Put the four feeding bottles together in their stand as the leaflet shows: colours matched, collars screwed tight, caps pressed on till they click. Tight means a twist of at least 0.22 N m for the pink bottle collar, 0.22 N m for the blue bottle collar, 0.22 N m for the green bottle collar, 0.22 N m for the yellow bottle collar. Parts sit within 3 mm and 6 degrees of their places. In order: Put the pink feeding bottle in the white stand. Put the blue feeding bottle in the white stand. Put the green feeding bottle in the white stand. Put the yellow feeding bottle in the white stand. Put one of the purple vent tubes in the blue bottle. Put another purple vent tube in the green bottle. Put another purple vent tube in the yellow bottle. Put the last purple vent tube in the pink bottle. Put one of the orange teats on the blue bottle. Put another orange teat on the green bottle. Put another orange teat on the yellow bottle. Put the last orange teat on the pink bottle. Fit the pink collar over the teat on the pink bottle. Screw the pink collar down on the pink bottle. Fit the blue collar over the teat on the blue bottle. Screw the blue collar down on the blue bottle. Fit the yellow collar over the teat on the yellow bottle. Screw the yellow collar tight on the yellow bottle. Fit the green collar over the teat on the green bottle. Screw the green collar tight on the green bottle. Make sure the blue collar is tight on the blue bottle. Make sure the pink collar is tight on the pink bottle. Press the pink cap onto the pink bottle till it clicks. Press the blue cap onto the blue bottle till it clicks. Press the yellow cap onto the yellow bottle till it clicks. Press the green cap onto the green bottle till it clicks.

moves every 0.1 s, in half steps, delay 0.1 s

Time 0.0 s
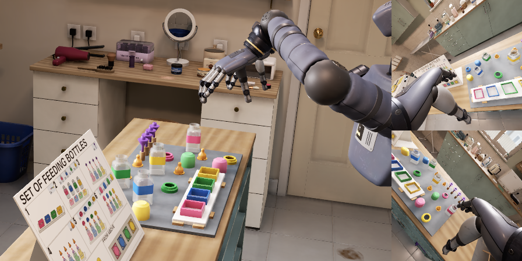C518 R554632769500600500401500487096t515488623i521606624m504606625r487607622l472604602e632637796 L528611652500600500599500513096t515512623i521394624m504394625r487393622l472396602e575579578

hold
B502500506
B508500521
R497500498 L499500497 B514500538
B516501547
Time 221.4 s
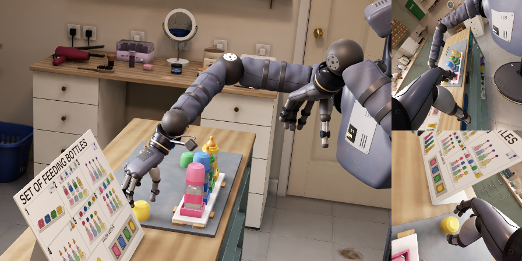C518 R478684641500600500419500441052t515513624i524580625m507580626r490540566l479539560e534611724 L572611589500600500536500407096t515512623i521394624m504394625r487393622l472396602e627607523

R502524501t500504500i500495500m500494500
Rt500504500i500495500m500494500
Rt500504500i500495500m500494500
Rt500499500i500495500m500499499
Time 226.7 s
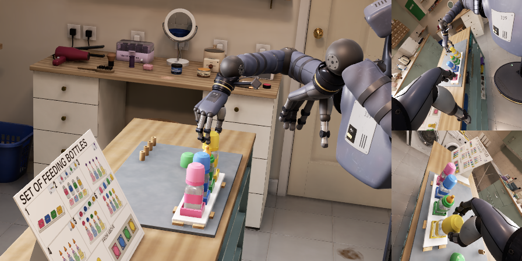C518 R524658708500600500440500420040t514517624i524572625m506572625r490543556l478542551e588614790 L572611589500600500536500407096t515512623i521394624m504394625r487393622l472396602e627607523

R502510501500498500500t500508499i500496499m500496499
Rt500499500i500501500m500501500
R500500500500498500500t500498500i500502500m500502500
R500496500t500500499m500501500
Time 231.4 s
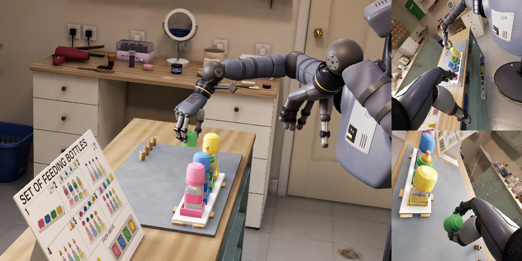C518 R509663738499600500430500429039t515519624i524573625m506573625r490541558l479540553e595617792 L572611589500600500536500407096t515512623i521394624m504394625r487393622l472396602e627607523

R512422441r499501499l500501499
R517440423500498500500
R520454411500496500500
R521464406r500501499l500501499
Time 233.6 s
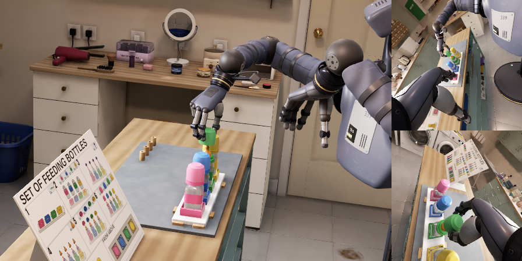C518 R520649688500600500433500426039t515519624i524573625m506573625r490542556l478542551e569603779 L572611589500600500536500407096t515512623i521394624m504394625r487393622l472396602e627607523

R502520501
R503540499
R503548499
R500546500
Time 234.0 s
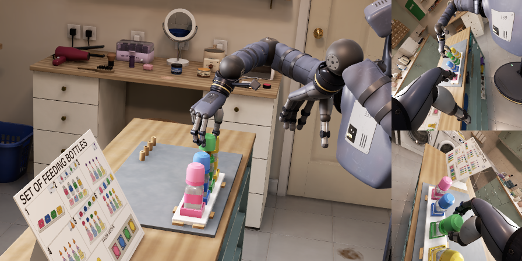C518 R521656688500600500433500426040t515519624i524573625m506573625r490542556l478542551e569605780 L572611589500600500536500407096t515512623i521394624m504394625r487393622l472396602e627607523

R500540500
R502530501
R502518501
hold
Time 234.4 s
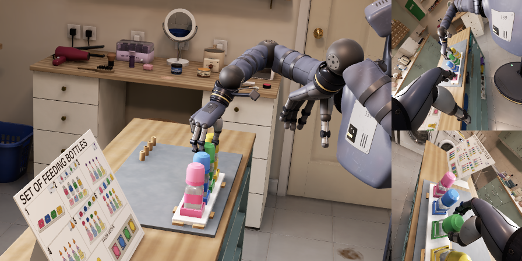C518 R521660687499600499433499426040t514518624i524573625m506573625r490542556l478542551e569607779 L572611589499600500536500407096t515512623i521394624m504394625r487393622l472396602e627607523

hold
R501506503i499486497m500486496r500501500
R501496503
R501490503
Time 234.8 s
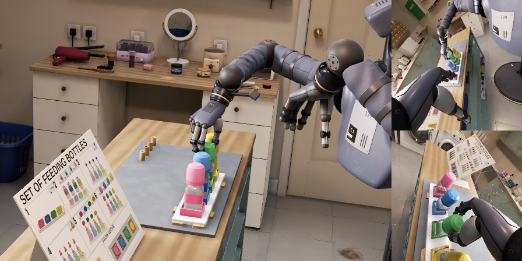C518 R521660688500600500433500426040t515518624i524573625m506573625r490543556l478542551e569607779 L572611589500600500536500407096t515512623i521394624m504394625r487393622l472396602e627607523

R500484500
hold
hold
R500498500
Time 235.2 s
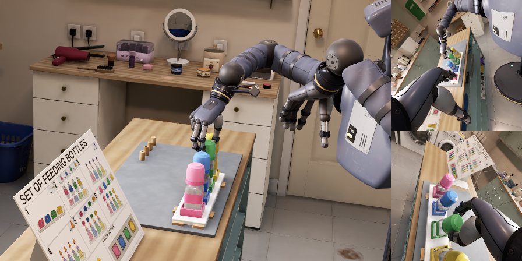C518 R521658688500600500433500426040t514518624i524573625m507573625r490543556l478542551e569606780 L572611589500600500536500407096t515512623i521394624m504394625r487393622l472396602e627607523

hold
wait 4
R500498500
hold
Rt504530492i498485497
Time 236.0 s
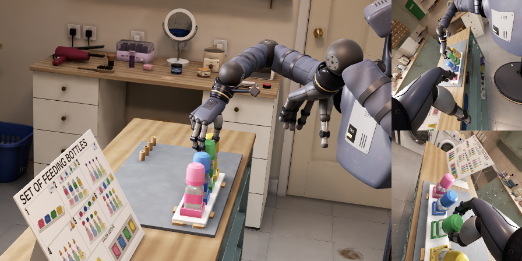C518 R521658688500600500433500426040t514518624i524573625m507573625r490543556l478542551e569606780 L572611589500600500536500407096t515512623i521394624m504394625r487393622l472396602e627607523

hold
R502504501
R502512501
R500512500500498500500t501516497i499492498m499493498
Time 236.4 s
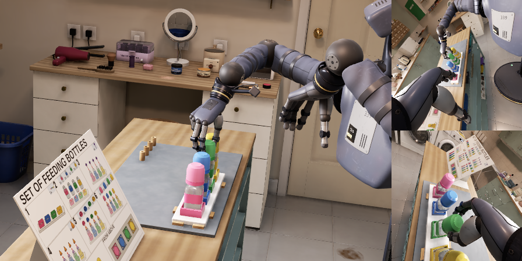C518 R521659688500600500433500426040t515518624i524573625m507573625r490543556l478542551e569607780 L572611589500600500536500407096t515512623i521394624m504394625r487393622l472396602e627607523

Rt499500500i500499500m500499500
R501500498500498500500t500499500i500502500m500501500
Rt500498500i500503500m500503500
R500488500t501500500i500501500m500501500e502492501
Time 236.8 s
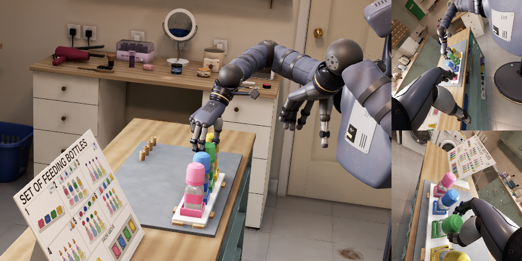C518 R521659688500600500434500425045t515515624i525575625m506575626r490543556l478542551e569607780 L572611589500600500536500407096t515512623i521394624m504394625r487393622l472396602e627607523

R500470500500502500500t500499500i500502500m500502500e501484498
R502450501t500491500i500510500m500510500r500498503l501498502
R504428501t500484500i499518500m500518500r500497504l500499502
R514418497r500498507l500499504
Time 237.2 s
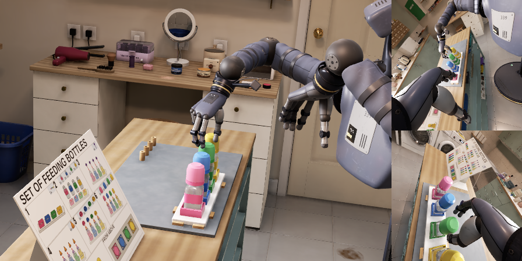C518 R521649688500600500434500425065t515506625i524586626m506586626r490541559l478541552e570604780 L572611589500600500536500407096t515512623i521394624m504394625r487393622l472396602e627607523

R533420493l500499503
R550428490t500498500r500500504l501498504
R561438487i500501500r500500502
R560454489r500500502l501499504
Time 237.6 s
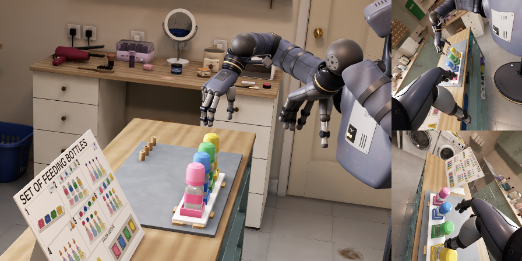C518 R531633686500600500434500425080t515499624i524594625m506594626r490540564l479539557e571600780 L572611589500600500536500407096t515512623i521394624m504394625r487393622l472396602e627607523

R546470492l500500502
R529484495r500500501
Rl500500501
hold
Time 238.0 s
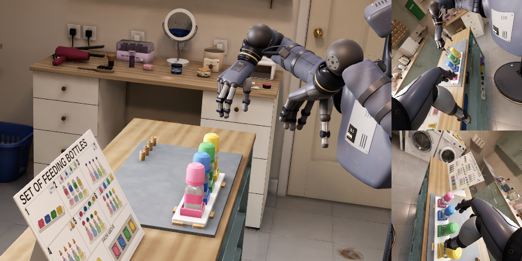C518 R538628685500600500434500425080t515499625i524594625m506594626r490540566l479539559e571598780 L572611589500600500536500407096t515512623i521394624m504394625r487393622l472396602e627607523

R500500500
hold
hold
hold
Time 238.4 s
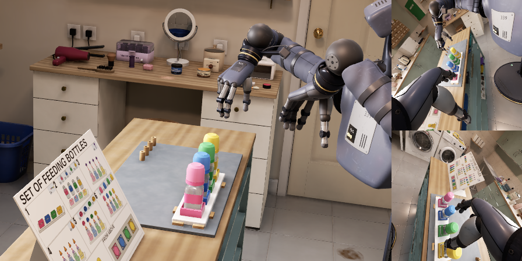C518 R538628685500600500434500425080t515499625i524594625m506594626r490540566l479539560e571598780 L572611589500600500536500407096t515512623i521394624m504394625r487393622l472396602e627607523

hold
hold
hold
hold
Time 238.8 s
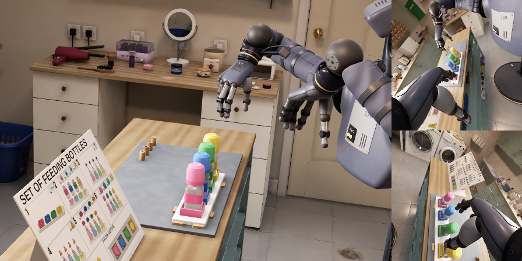C518 R538628685500600500434500425080t515499625i524594625m506594626r490540566l479539560e571598780 L572611589500600500536500407096t515512623i521394624m504394625r487393622l472396602e627607523

done
